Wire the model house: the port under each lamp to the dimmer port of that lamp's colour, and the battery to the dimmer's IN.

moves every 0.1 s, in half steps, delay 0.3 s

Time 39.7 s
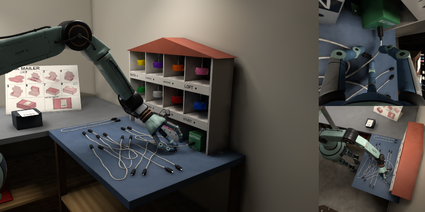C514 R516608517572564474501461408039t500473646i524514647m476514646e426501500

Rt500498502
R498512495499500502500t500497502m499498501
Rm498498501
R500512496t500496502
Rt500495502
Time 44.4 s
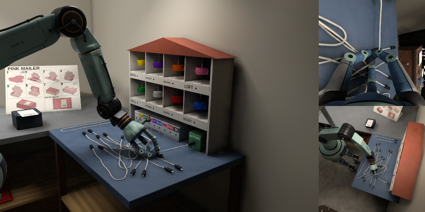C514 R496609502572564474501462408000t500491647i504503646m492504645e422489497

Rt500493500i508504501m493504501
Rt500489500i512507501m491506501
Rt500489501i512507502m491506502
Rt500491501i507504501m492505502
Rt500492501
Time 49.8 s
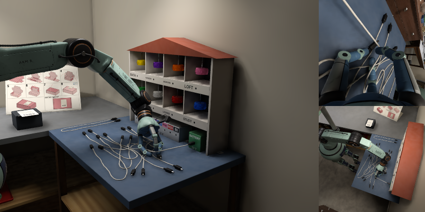C514 R495609503526564428429462440021t500483646i517509646m484510647e426514505

R485476535t500497501i498506501m498499500
R484478537t500501500m499500500
R486482534t500503499m501500500
R490488522
hold
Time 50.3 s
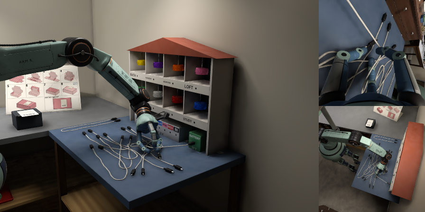C514 R492605510526565428429462440025t500478648i517511647m482509647e423513508

hold
Ri498503499
hold
hold
hold
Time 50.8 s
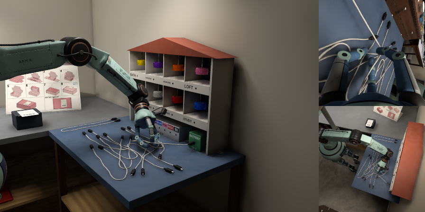C514 R491603513526564428429462440023t500481647i517511647m483509647e422513509

R503494504512502504500i498503500
R503490506523504508500i498502500
R504486505527506508500
R505490503527506508500
R506492501527506508500i499501500
R509492500529504509500i499500500
R511492497529506509500
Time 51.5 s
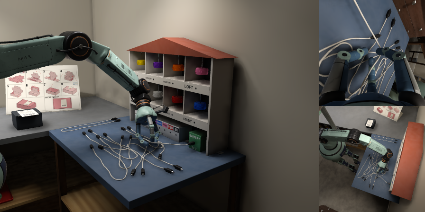C514 R492602514520576439429468437022t500481647i516511647m483509647e424505504

R512492495527506508500i500499500
R515494492526504507500i501498500
R518494492522504505500
R512496495i501499500
R505500498504500502500
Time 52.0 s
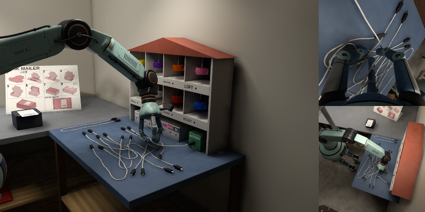C514 R494600514511591459428479434022t500481647i515511647m483509647e426497496

R499502502502500501500
hold
R500500500
hold
R500500500
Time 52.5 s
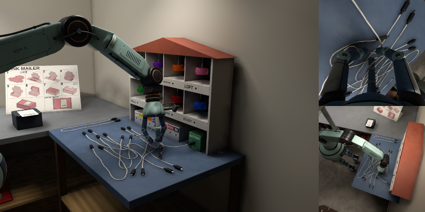C514 R496600514509594467427483433022t500481647i516510647m483509647e427496494

hold
hold
hold
hold
hold
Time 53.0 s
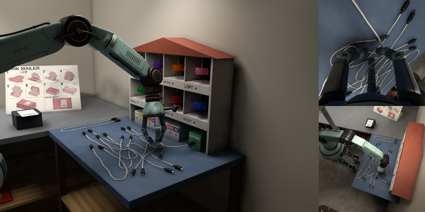C514 R496600514509594467427483433022t500481647i516510647m483509647e427496494

Rt500489500i510505500m490506500
Rt500486500i512507500m488507500
Ri511506500
hold
hold
hold
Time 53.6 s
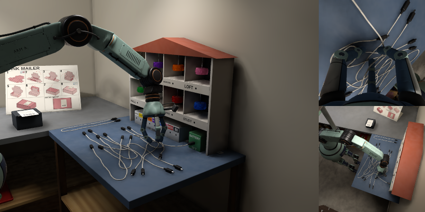C514 R496600514509594467427483433042t500470647i524514647m475514647e427496494

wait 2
R499494502
R497484505500502500500
R495476509500504500500
R494472511500506500500
R494472511
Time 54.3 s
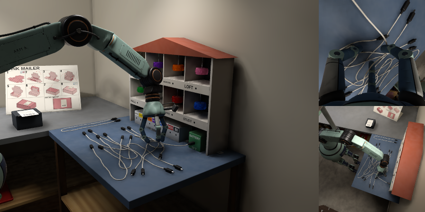C514 R496599514509594467427483433049t500467647i528516647m472516647e427495494

R496472512499504502500i500502500
R495480509
R496490503500502500500i500503500
hold
R498498499i500505501
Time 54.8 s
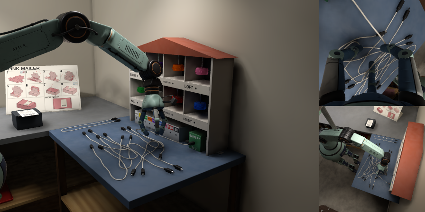C514 R495592517507594466425483436049t500467647i529514646m472516647e425493495

hold
hold
Ri498506500
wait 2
R498500499m480512500
Rm474515501
Rm474515500
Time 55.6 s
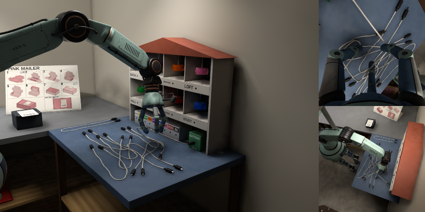C514 R494591517507594467425483436050t500467647i529515647m471516647e425493495

Rm481511499
Rm486508499
Rm490506499
hold
hold
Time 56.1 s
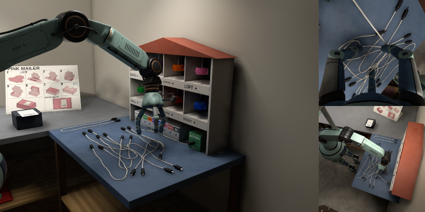C514 R494591517507594467425483436075t500467647i528517647m440535648e425493495

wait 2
R493488501
R487474500
R486464501
R491460504
R496462507
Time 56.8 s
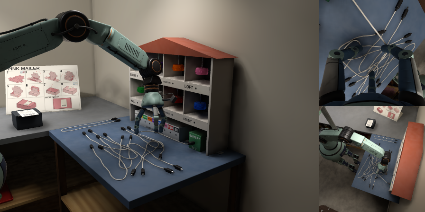C514 R494590517507594467425483436079t500467647i529517647m434538647e424490494

R499468506
R500480504
hold
hold
hold
